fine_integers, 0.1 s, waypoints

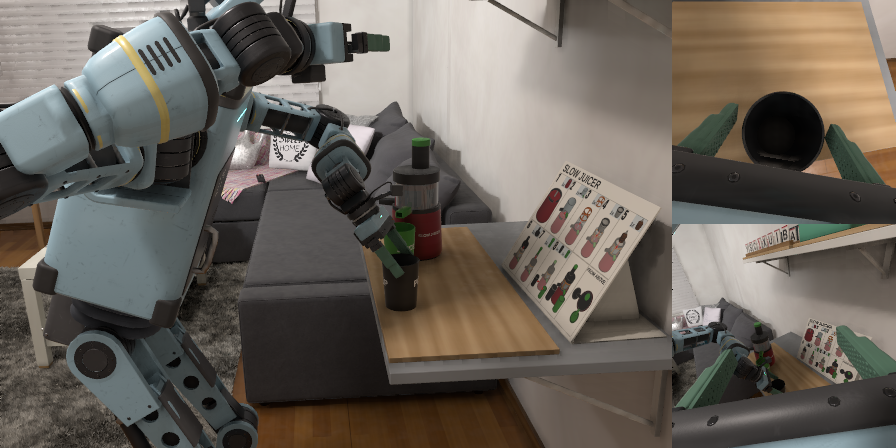R 330 -274 1316, 54 84 -7, 84 -54 8, 110. L 456 96 852, 57 -19 -80, -32 -95 -1, 97. Base. Camera 286 -1223 1356, 2 95 -30, 100 -4 -4
32999,-27386,131584,-16674,-9932,-16238,11000,45650,9620,85187,28494,-4778,9535,9700,0,0,0

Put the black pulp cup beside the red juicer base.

33003,-27433,131549,-16700,-9907,-16245,11000,45740,9639,84822,28462,-4787,9614,6600,32,-16,-4
